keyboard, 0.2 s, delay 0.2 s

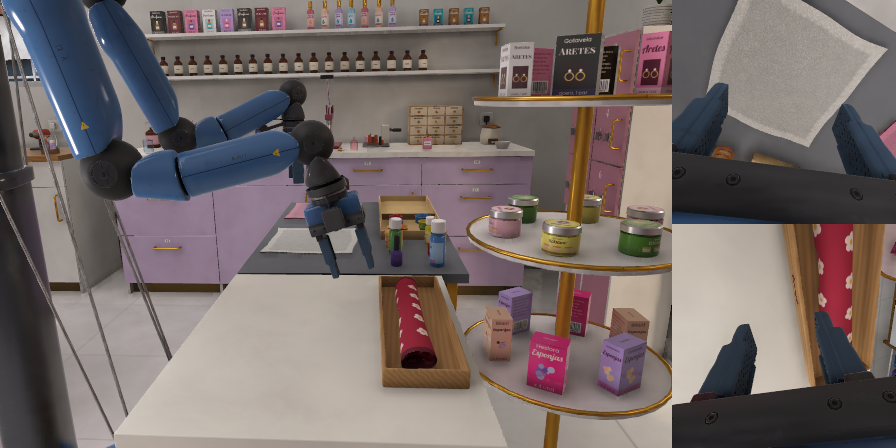R 23 286 817, 29 96 -2, 95 -29 -7, 53. L -116 211 1360, 0 100 0, -20 0 98, 94. Base. Camera 407, 0 25 97, 100 2 0

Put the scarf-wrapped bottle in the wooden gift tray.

esc
